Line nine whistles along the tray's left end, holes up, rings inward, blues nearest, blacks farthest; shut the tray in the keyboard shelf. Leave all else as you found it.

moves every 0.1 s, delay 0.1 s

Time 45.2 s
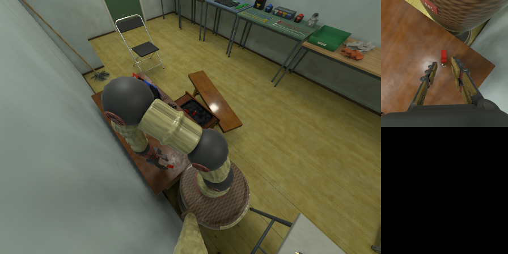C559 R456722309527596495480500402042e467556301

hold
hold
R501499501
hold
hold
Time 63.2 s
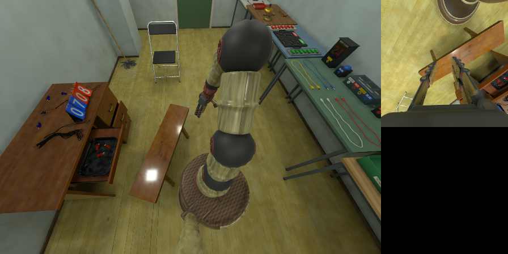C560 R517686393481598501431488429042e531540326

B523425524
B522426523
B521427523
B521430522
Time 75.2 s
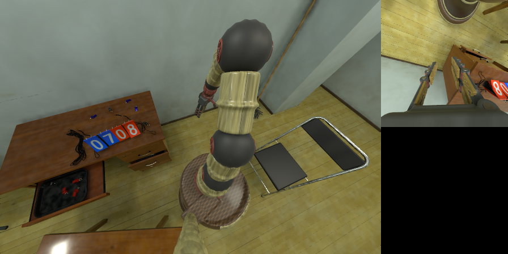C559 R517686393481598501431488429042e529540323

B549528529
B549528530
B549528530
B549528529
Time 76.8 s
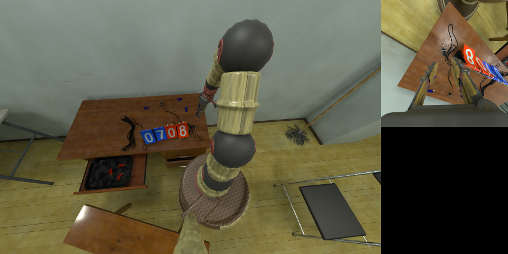C560 R518686392482598501431488429042e529539322

B506503503
hold
hold
hold
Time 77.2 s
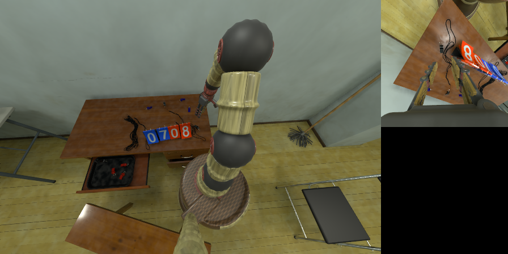C560 R518686392482598501431488429042e530539322

hold
hold
hold
hold
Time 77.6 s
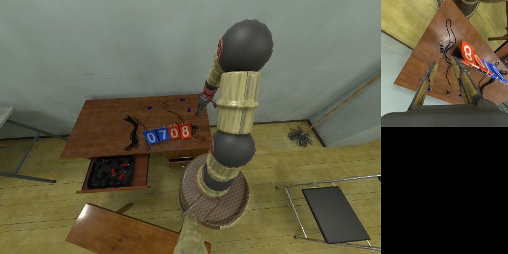C560 R518686393481598501431488429042e529540323

hold
R500500499
R500505499e499508502
R500512499e499515502
R500520498e499522502
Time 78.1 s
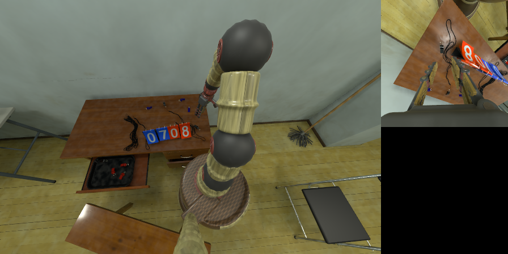C559 R518686393481598501431488429042e529541323

R500524498e499525504
R500527498e499526505
R500524498e499525503
R500522499e499524502
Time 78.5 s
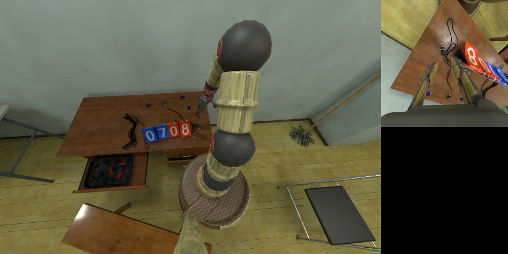C560 R518688393481598501431488429042e529542324

R500520498e499524501
R500521498e499524502
R499520499e499523502
R499520499e499523503
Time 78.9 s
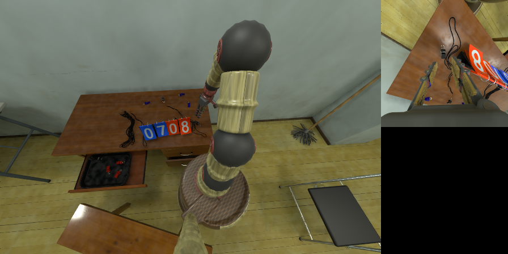C559 R518688392481598501431488429042e529541324

R500519499e499522502
R500519498e500522502
R500518499e500521501
R500513499e499519498
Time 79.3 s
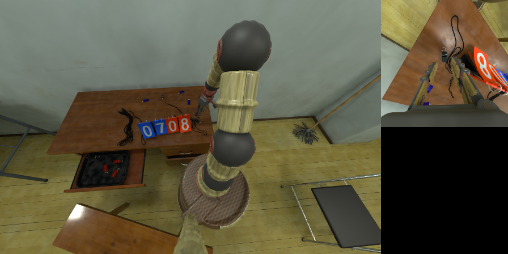C560 R518688393481598501431488429042e529540324

R500506499e499513497
hold
hold
hold
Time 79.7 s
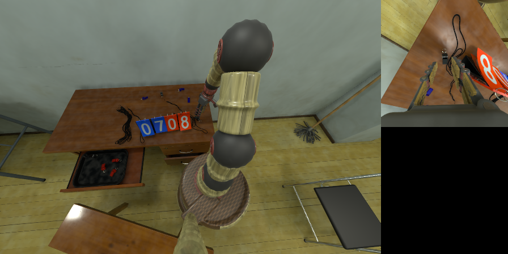C559 R518685393481598501431488429042e529539322

hold
hold
R499503497501500499492
R498508496502500498500
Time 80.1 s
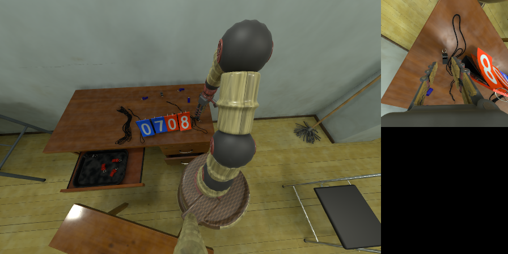C560 R518686393481598501431488429042e529540323

R496517494504500496500
R494523494506500494500
R494526494506500494500
R495523495505500496500
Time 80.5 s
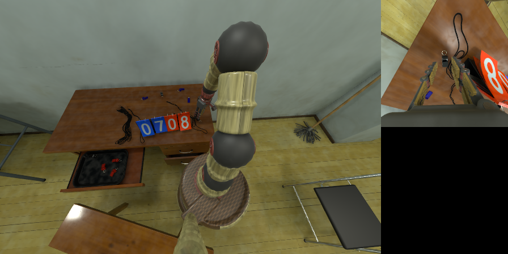C559 R516694391488599506431496428036e526542325

R498516497
R499510498501500500482
R500504500
R500502500
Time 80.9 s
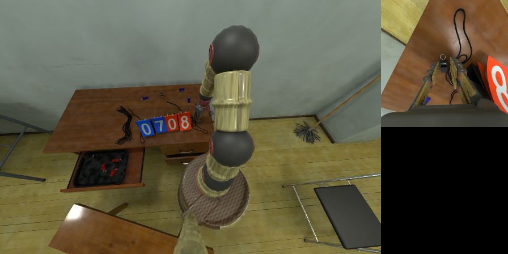C559 R515701390490599510431500428027e525544328

hold
hold
R500494498
R501486497500499500495
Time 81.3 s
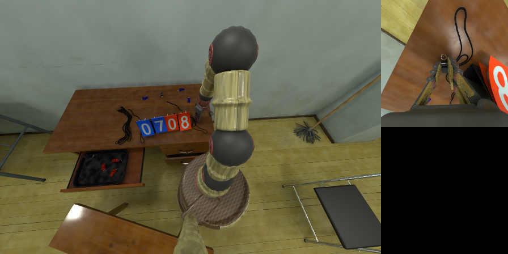C559 R515701391490599510430500428019e525544328

R501471497501499500500
R501457497501498500500
R499442497502496500500
R498434497502495499500
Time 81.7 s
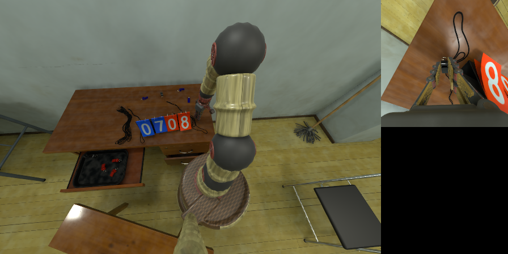C560 R515688390489599511432501427019e526537315

R496429497503494499500
R495429498503494500500
R490434496503493500500
R483441493502493500500
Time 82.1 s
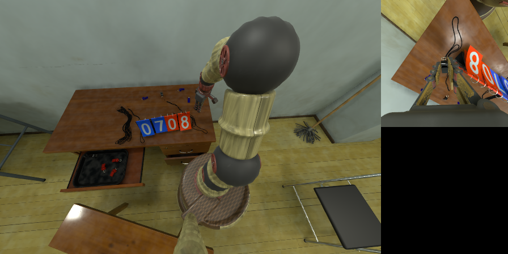C559 R514661389489598515438505422019e527529294

R473451488502493500500
R464460485503494500500
R453471481503494500500
R445480477503493500500
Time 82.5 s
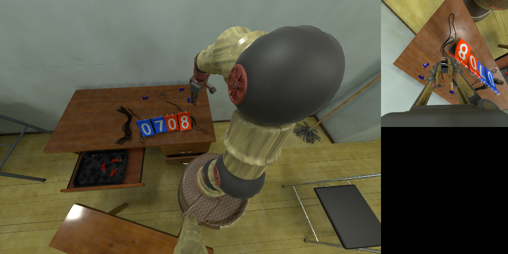C559 R502643384489598518445509417019e528527280

R439490474503493500500
R437497472503493500500
R436502472503493501500
R436506472503493501500
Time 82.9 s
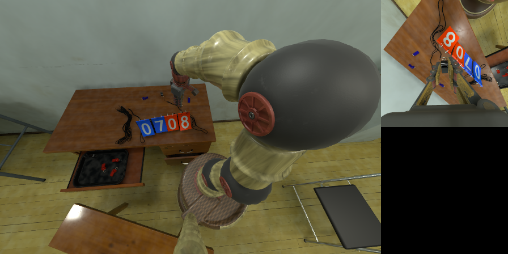C559 R478639374489597522453514413019e529527276

R436511472503493501500
R436515471503493501500
R437520471503493501500
R438523471502494500500
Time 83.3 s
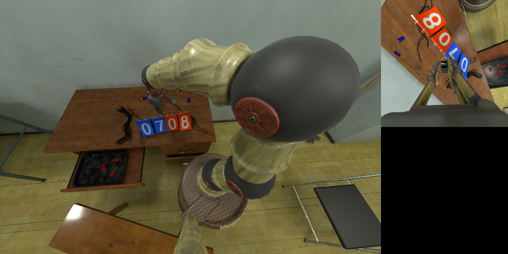C559 R455643364488596525460518410019e526527280

R439524471502494500500
R439523471503493500500
R439524470503493501500
R439524470503493501500
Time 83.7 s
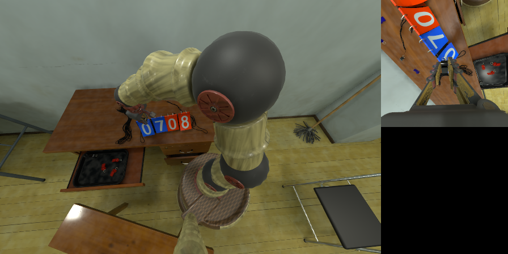C559 R431653353487595528468523408019e514529286

R439524471503493500500
R439524472503493500500
R439524471503493500500
R439524471503494500500
